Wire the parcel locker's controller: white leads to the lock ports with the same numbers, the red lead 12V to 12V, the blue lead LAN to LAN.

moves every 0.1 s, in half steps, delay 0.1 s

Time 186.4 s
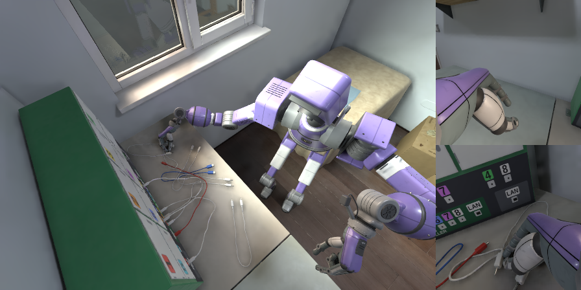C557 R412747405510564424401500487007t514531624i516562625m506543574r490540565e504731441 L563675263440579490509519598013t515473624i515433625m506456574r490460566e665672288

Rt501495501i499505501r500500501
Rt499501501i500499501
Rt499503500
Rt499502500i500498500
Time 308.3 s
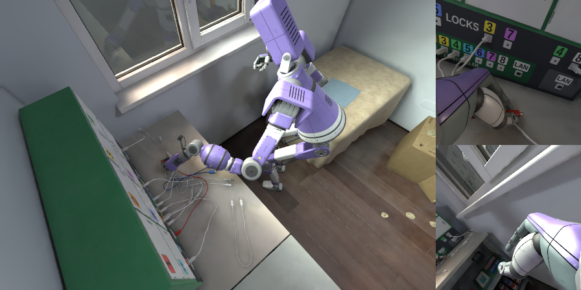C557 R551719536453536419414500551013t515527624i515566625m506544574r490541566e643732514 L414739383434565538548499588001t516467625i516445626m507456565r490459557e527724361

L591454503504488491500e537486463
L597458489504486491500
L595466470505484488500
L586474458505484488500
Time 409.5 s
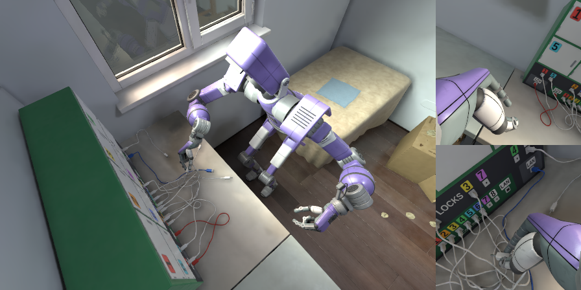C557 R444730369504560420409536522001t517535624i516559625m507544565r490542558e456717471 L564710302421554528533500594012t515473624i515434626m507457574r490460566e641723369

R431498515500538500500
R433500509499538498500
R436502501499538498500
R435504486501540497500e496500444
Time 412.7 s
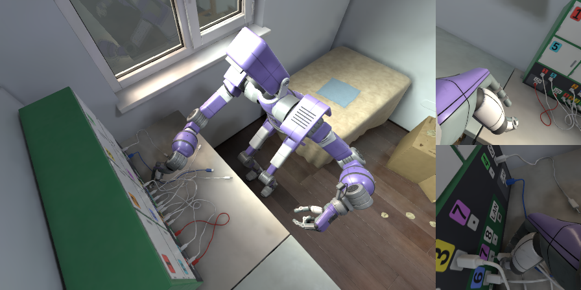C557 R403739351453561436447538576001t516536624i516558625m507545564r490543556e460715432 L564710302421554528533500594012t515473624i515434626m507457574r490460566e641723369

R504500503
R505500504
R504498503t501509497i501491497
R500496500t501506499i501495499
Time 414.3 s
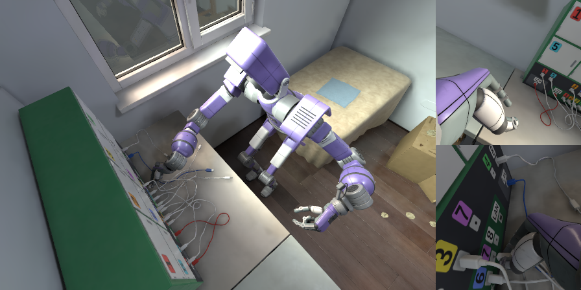C557 R403739351453561436447538576000t516536624i516558625m506545564r490542556e460714431 L564710302421554528533500594012t515473624i515434626m507457574r490460566e641723369

R493500490t504531485i506469484m500500499r500501500
R493500490
R493500490
R492500488
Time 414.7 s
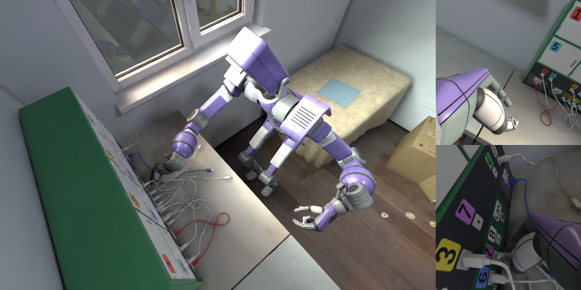C557 R402739350453562437447538576000t516537624i516558625m507545563r490543556e460714430 L564710302421554528533500594012t515473624i515434626m507457574r490460566e641723369

R491500487
R491500487
R490500485
Rt504531485r500500499
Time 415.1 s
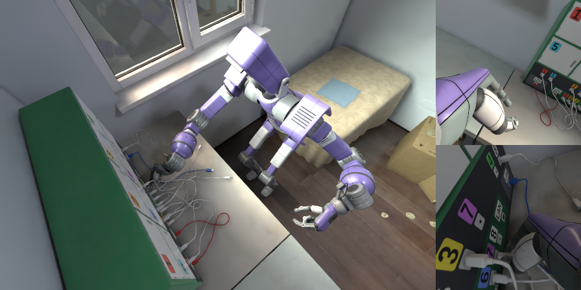C557 R401739349453562437447538576000t515538624i516558625m507545563r490543556e460713429 L564710302421554528533500594012t515473624i515434626m507457574r490460566e641723369

hold
hold
R495502494t504528487i506470485m500500501r500500501
R496502502t503515494i503483493m500501503r500498504
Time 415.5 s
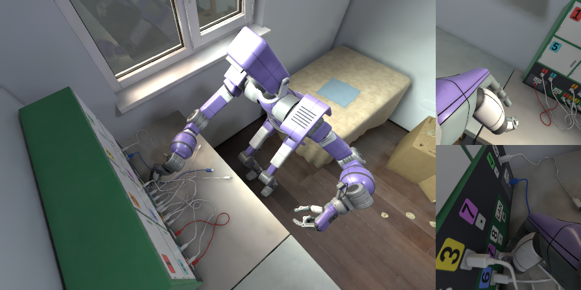C557 R401739349453562437448538576000t514538623i516559625m507545563r490543555e460713429 L564710302421554528533500594012t515473624i515434626m507457574r490460566e641723369

R496502502t501499500i500498499m500497507r500499505
R497502499t500494501i499504500m500498510r500497507
Rt500494501r500498507
Rt501494500i500504500r500499505
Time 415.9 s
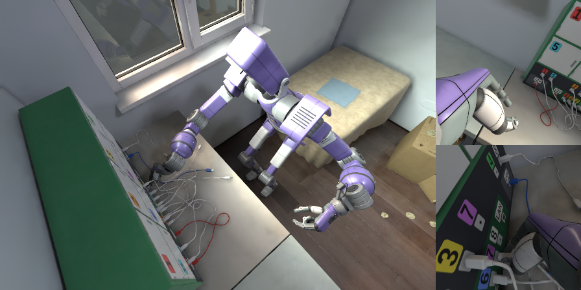C557 R401739349453561436447538576003t515534624i515561625m507543571r490541562e460714430 L564710302421554528533500594012t515473624i515434626m507457574r490460566e641723369

Rt501498500i500501500
hold
Rt500501500
hold
R501500502
R507504505498496501500
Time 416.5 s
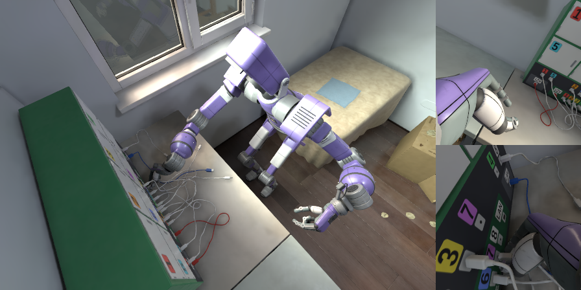C557 R401739349453561436447538576007t515531624i515563625m507543574r490540566e460714430 L564710302421554528533500594012t515473624i515434626m507457574r490460566e641723369

R513506512495490503500e491512536
R516506514496488505500
R516506514496488505500
R511504508
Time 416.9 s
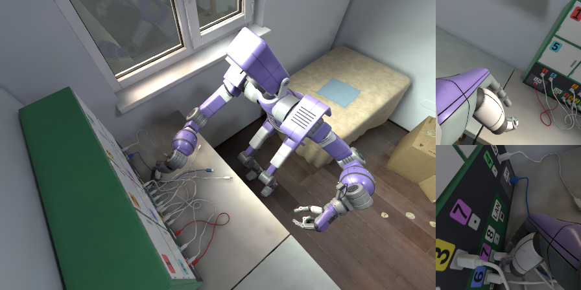C557 R404740352456558432441539571007t515531624i515563625m507543574r490540566e459717437 L564710302421554528533500594012t515473624i515434626m507457574r490460566e641723369

hold
hold
hold
Rt500504500i500495500
hold
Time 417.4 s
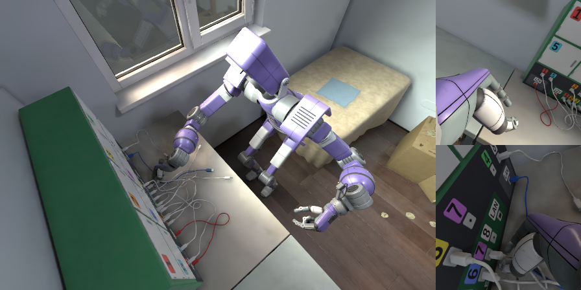C557 R405740352457558430440539569007t515531624i515563625m507543574r490540566e459717438 L564710302421554528533500594012t515473624i515434626m507457574r490460566e641723369

Rt500504500i501495500
Rt500504500i501495500
Rt500504500i501495500
Rt500504500i500498500
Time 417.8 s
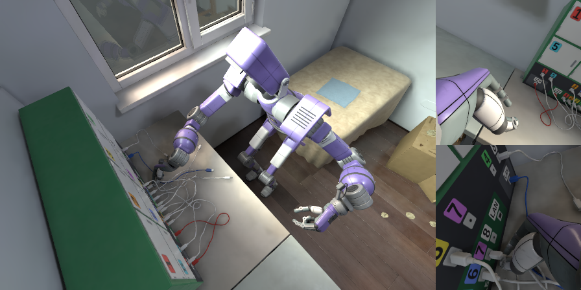C557 R405740352457558430440539569000t515536624i516557626m507543574r490540566e459717438 L564710302421554528533500594012t515473624i515434626m507457574r490460566e641723369

Rt501509497i502490496m500500499r500500499
Rt502522491i504478490m500500497r500500497
Rt503531485i506469484
Rm500500497r500500497
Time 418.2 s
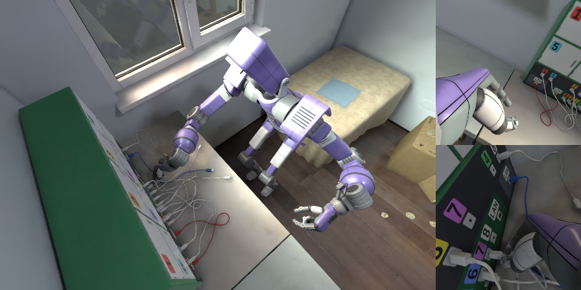C557 R405740352457558430440539569000t516539624i516554625m507543572r490540564e459717438 L564710302421554528533500594012t515473624i515434626m507457574r490460566e641723369

Rt503530485i506470484m500500497r500500497
Ri506473484m500500497
Rm500500497r500500497
Rt507526486m500500497r500501497
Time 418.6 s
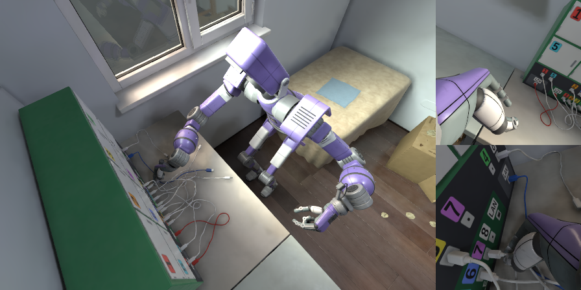C557 R405741352457558431440539570000t512544622i517550624m507543568r490540561e459717438 L564710302421554528533500594012t515473624i515434626m507457574r490460566e641723369

Ri506472483m500500497
R498494496m500500497r500501498
R495494496r500501498
R494494492m500501498
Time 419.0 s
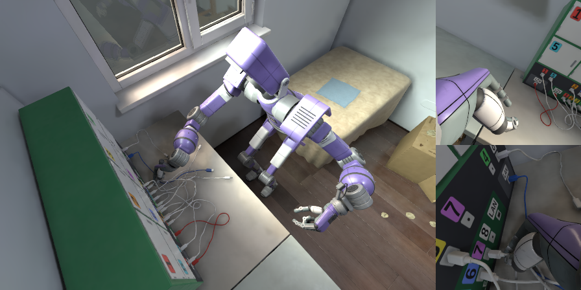C557 R405741352457558431440539570000t510544622i517550624m507544564r490542557e459717438 L564710302421554528533500594012t515473624i515434626m507457574r490460566e641723369

R492494488r500501499
R489494488m500501499r500501499
R488494486
R486494482
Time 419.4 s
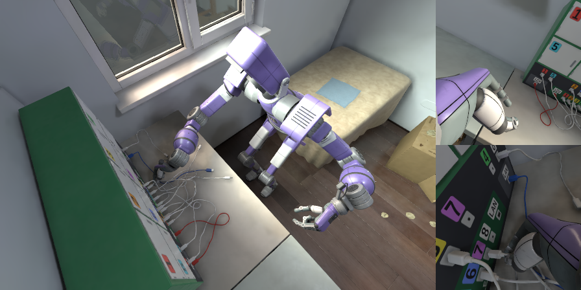C557 R405741352457559431440539570000t510544622i517550624m507545563r490543556e459717438 L564710302421554528533500594012t515473624i515434626m507457574r490460566e641723369

R484492481i506472484
R484492481
hold
Ri506472483
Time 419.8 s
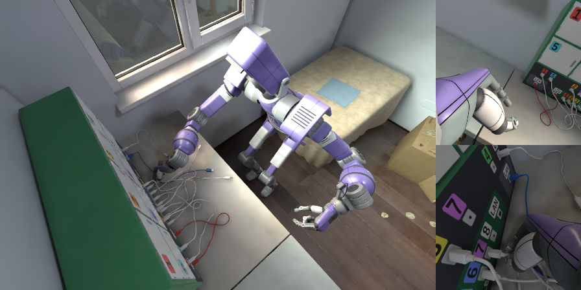C557 R404741351458559431440539570000t510545621i517550624m507545563r490543556e459717437 L564710302421554528533500594012t515473624i515434626m507457574r490460566e641723369

hold
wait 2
R494494492t509525487i506472484
R497498499t508517493i504481490m500500502r500499502
R499500498t506500500i501498498m500500504r500499505
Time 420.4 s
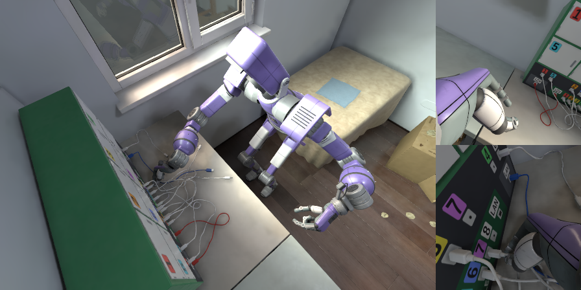C557 R404742351457558431440539570000t510545621i517550624m507545563r490543556e459717437 L564710302421554528533500594012t515473624i515434626m507457574r490460566e641723369

Rt505488503i499511501m500498508r500498509
Rt505487502i498513501m499499509r500498508
Rt504488502i498513501r500499505
R498500501t501495501i498509501m500500502
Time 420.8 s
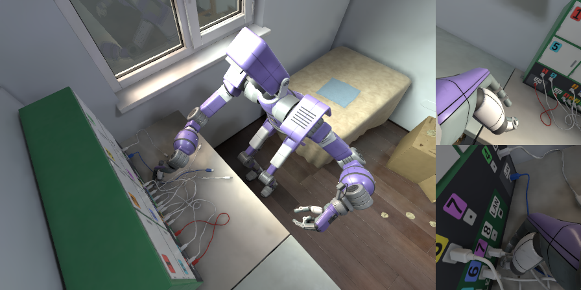C557 R404741351457557430440539569003t515534624i516560625m506543572r490540565e459717437 L564710302421554528533500594012t515473624i515434626m507457574r490460566e641723369

Ri500502500m500500501r500500501
Ri500499500
hold
hold
Ri500499500e512512496
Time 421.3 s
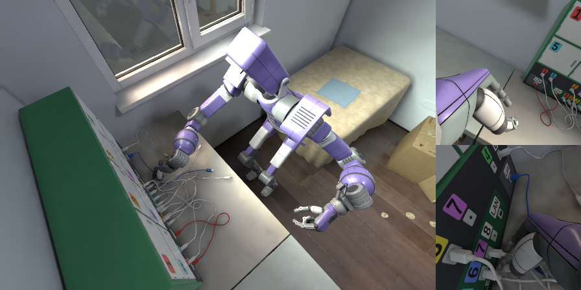C557 R404741351457558430440539569008t515531625i515563625m506543574r490540566e459717437 L564710302421554528533500594012t515473624i515434626m507457574r490460566e641723369

Re524526490
Re532534484
Re536532482
Re533528481
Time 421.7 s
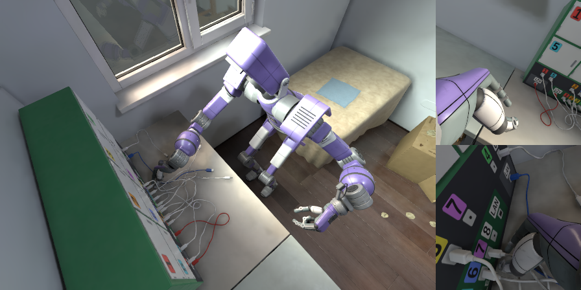C557 R404741351458558430439539569007t515531625i516563625m506543574r490540566e465723434 L564710302421554528533500594012t515473624i515434626m507457574r490460566e641723369

hold
hold
hold
hold
R504494507500498500500t499497499i499503500
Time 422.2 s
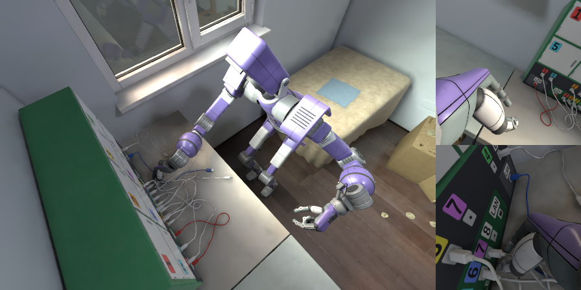C557 R404741351457558430440539569007t515531625i516563625m506543574r490540566e467725433 L564710302421554528533500594012t515473624i515434626m507457574r490460566e641723369

R508488516499494498500
R509484522499488494500t500498500
R508482525498480492500
R507482528499472489500i500501500
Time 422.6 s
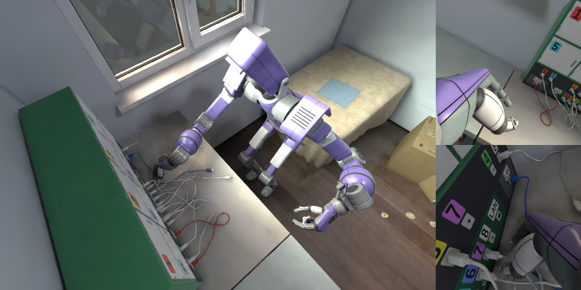C557 R406739354463558428436541565011t515528624i515565625m506544574r490540566e466726439 L564710302421554528533500594012t515473624i515434626m507457574r490460566e641723369

R507484528498468487500
R506484526500466487500
R504484525500464487500
R504486525502464486500
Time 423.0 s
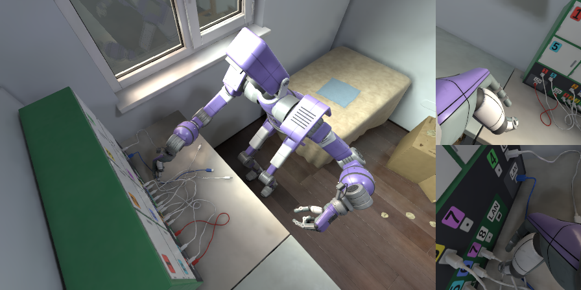C557 R408736359482560422428547552011t515528625i515565625m506544574r490540566e463726446 L564710302421554528533500594012t515473624i515434626m507457574r490460566e641723369

R504488525503466487500
R502486526503466487500
R501488524504466487500
R501488524504466487500
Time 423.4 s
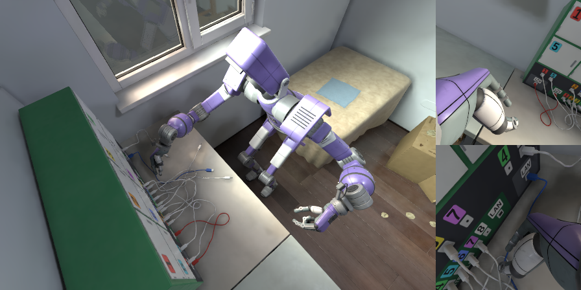C557 R410733365512562422422554531011t515528625i515565625m506544574r490540566e459722454 L564710302421554528533500594012t515473624i515434626m507457574r490460566e641723369

R501490524505466488500
R498492528507466487500
R499492530507466487500
R499492534508466489500
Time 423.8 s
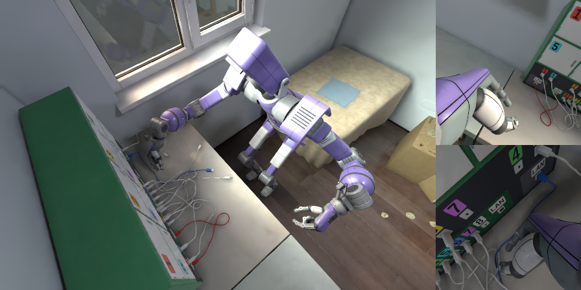C557 R411731370533563429421559516011t515528625i515565625m506544574r490540566e456718456 L564710302421554528533500594012t515473624i515434626m507457574r490460566e641723369

R498494539507466492500
R497498547502470504500
R497502551495476516500
R498504548489478523500e511510566
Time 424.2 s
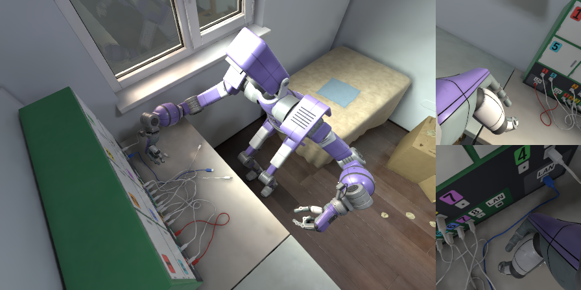C557 R411730380551564443421561497011t515528625i515565625m506544574r490540566e453715462 L564710302421554528533500594012t515473624i515434626m507457574r490460566e641723369

R496504540486478525500
R494508537484478526500
R495510534483480524500
R494508532481480525500
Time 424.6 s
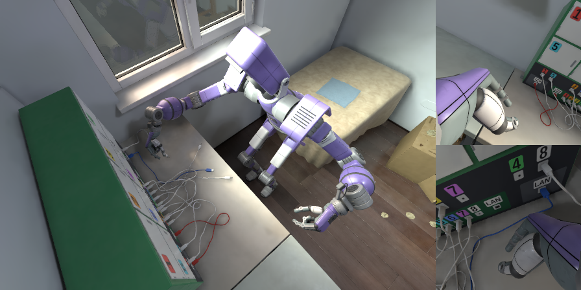C557 R410731388548567444413546481011t515528625i515565625m506544574r490540566e456716472 L564710302421554528533500594012t515473624i515434626m507457574r490460566e641723369

R493508530480480523500
R493510530480478523500
R494512532480478522500
R495514534481480521500
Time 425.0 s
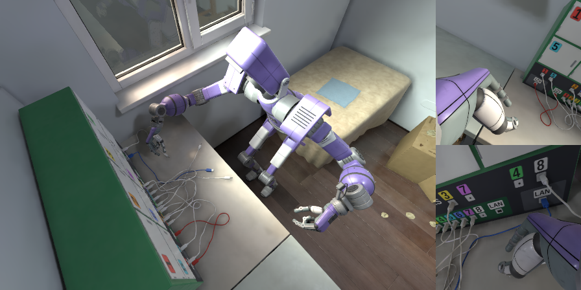C557 R409733395545568441412524460011t515528625i515565625m506544574r490540566e462721483 L564710302421554528533500594012t515473624i515434626m507457574r490460566e641723369

R493516535480480519500
R492516533482482518500
R493520530483486515500
R496522522489490510500
